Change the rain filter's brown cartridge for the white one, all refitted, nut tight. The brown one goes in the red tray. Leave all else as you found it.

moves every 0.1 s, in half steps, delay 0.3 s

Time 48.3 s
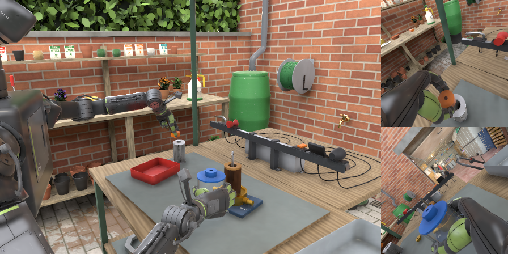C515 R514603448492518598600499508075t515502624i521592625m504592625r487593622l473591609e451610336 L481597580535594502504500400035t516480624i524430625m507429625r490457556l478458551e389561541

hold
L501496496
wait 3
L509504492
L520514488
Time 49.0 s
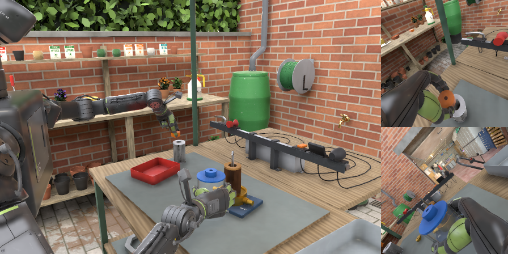C515 R514603448492518598600499508075t515502624i521592625m504592625r487593622l473591609e451610336 L481597580535594502504500400035t516480624i524430625m507429625r490457556l478458551e389561541

L518522491
L507524495e507504498
L498520499
L497512497
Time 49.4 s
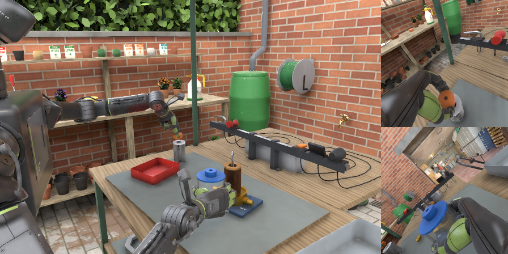C515 R514603448492518598600499508075t515502624i521592625m504592625r487593622l473591609e451610336 L484600579535594501504500400035t516480624i524430625m507429625r490457556l478458551e391562540

hold
L498500496
hold
hold
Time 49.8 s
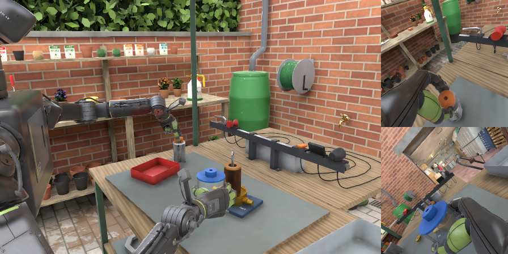C515 R514603448492518598600499508075t515502624i521592625m504592625r487593622l473591609e451611336 L484604579535594502504500400035t516480624i524430625m507429625r490457556l478458551e392563540

Lt500491499i500504499
Lt500497500i500501500m500502500
Lt500501500i500499500m500499500
Ri501483500m499491499l500498501 L498494499t500503500i500496500m500496500
L498476499t500505500i500495500m500494500
L501454493t500516500i500482500m500482500r500502503l500502504
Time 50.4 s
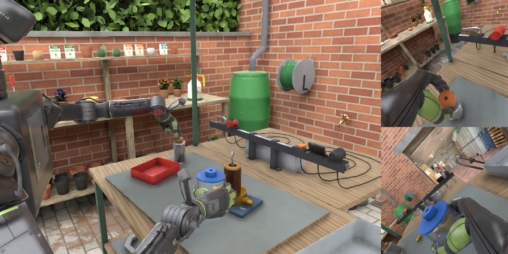C515 R514603448492518598600499508075t515502624i521592625m504592625r487593622l473591609e451610336 L484604579535594502504500400036t516481624i524430625m507429625r490457556l478458551e392563540

L509438476500506500500t500519500i500478500m500478500r500501503l500501503
L518432456500514500500m500483500r500502507l501502506
L529438433500518500500t500507500r500500504l501501504
L536452418500518500500l500500503
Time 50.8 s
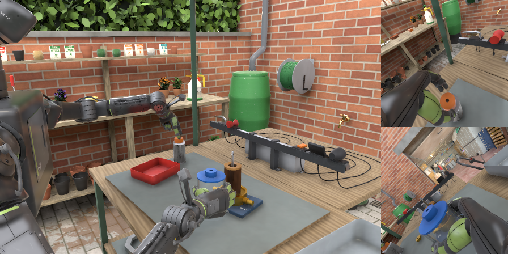C515 R514603448492518598600499508075t515501624i521591625m503592625r487593622l472591609e451610336 L485598578535594501503500400058t516491625i524418626m507417626r490458558l478459553e392562540

L541462409500518500500r500500502l500500502e532496493
L542468408500520500500r500500502e536496491
L542472408500520500500r500500502e541500487
L541476407498518499500r500500502l501500501e543500486
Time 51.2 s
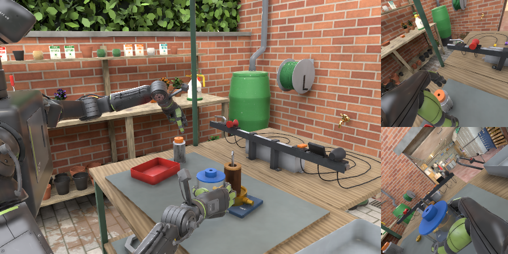C515 R514603448492518598600499508075t515501624i521591625m503592625r487593622l472591609e451610336 L492587563535594497490500400082t515502625i524405625m507405626r490459563l478460557e396560539

L542480405498518499500e548500483
L544482406500518500500r500501501e551498479
L545484405500520500500
L542486405500520500500
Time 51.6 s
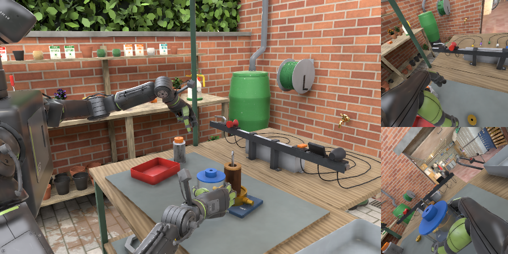C515 R514603448492518598600499508075t515501624i521591625m503592625r487593622l472591609e451610336 L501581543535593491476500403082t515502625i524405625m507405626r490459565l479461559e405559537

L542488405500518500500
L544488406500518500500
L543492403500518500500
L543494403501518498500e553494461
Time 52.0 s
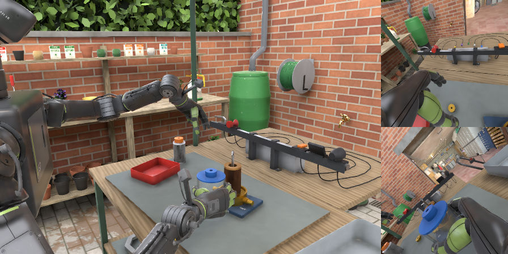C515 R514603448492518598600499508075t515501624i521591625m503592625r487593622l472591609e451610336 L511579522533594486462500407082t515502625i524405625m507405626r490460566l479461559e416559532

L544496406501520498500
L542498408498520499500
L541504409498518499500
L536508418500516500500
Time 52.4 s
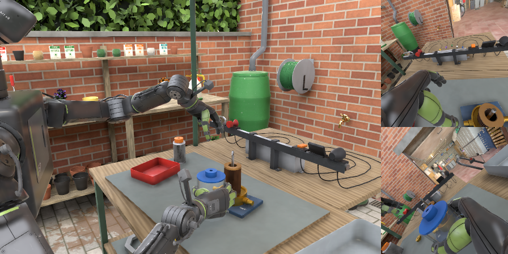C515 R514603448492518598600500508075t515501624i521591625m503592625r487593622l472591609e451611336 L521578501531594482450500414082t515502625i524405625m507405626r490460566l479461559e429559524

L525514438500512500500
L516516461501508498500
L506510484
L498502496498502499500
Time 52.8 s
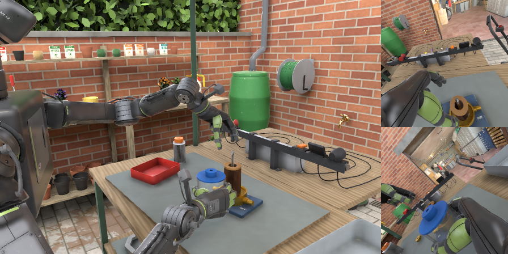C515 R514603447492518598600499508075t515501624i521591625m503592625r487593622l472591609e451611336 L530579482528594478439500421082t515502625i524405625m507405626r490460566l479461559e439559513

Ri499483500m501492500l501499500
hold
L498496499
hold
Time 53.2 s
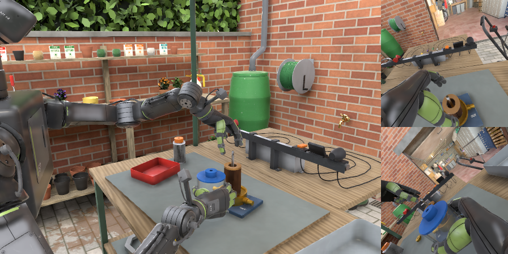C515 R514603447492518598600499508075t515501624i521591625m503592625r487593622l472591609e451611336 L532582479528593477436500423082t515502625i524405625m507405626r490460566l479461559e441560510

L500504500t500497500i500505500m500505500
L505518504
L506534505t500497500i500505500e498510499
L506548505t499497500i500505500m500505500
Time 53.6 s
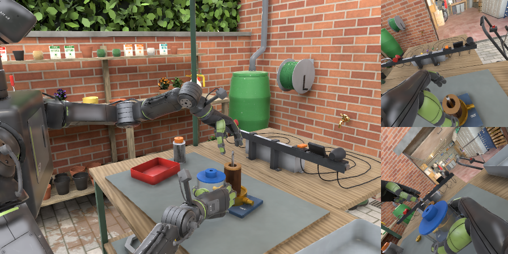C515 R514603447492518598600500508075t515501624i521591625m504592625r487593622l472591608e451611336 L532582479528593477436500423081t515502625i524405625m507405626r490460566l479461559e441560510

L502554504t499497500i500505500m500505500
L499554502i500505500m500505500
L497542500t500497500i500505500m500505500
L497530500i500505500m500505500
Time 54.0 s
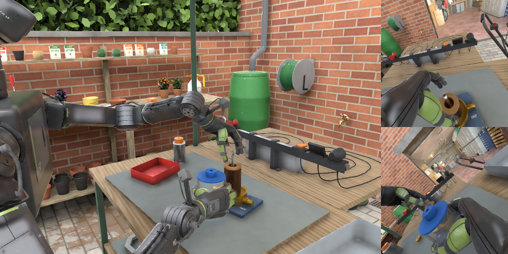C515 R514603447492518598600499508075t515501624i521591625m504592625r487593622l472591608e451610336 L534591480527593477436500423071t515498625i524412625m507412626r490460566l479461559e440563510

L497516497t500497500i500505500m500505500
Lt500497500i500505500m500505500
L498498499t500497500i500505500m500506500
Lt500497500i500505500m500501500
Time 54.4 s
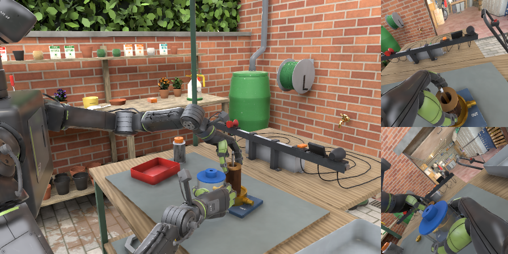C515 R514603447492518598600499508075t515501624i521591625m504592625r487593622l472591608e451610336 L534599480528593477437500423062t515495625i524419625m507418626r490460566l479461559e439568510

Lt500497500i500505500
Lt500497500i500501500
Lt500499500i500501500m500502500
Lt501494500i499504500m499505499r500500499l500500499
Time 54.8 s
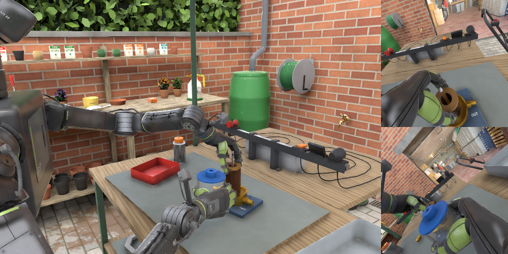C515 R514603447492518598600499508075t515501624i521591625m504592625r487593622l472591608e451610336 L534600480528593477437500423054t515492625i524424626m507422626r490460566l479461559e439569510

Lt501489499i499508499m499508498r500500497l500500497
Lt501486499i499508499
Lt501485498i499510498m500509498r500500497
L496498502t501485498r500500497l501499498
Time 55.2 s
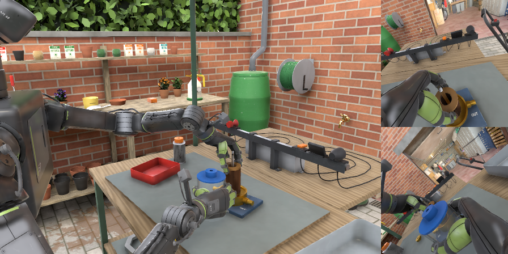C515 R514603447492518598600499508075t515501624i521591625m504592625r487593622l472591608e451610336 L534600480528593477437500423052t515491625i524424626m506423626r490460565l479461559e439569510

Ll501499498
Lr500500497l501499498
L496498499t501484499l500500498
Lr500499497l500500498
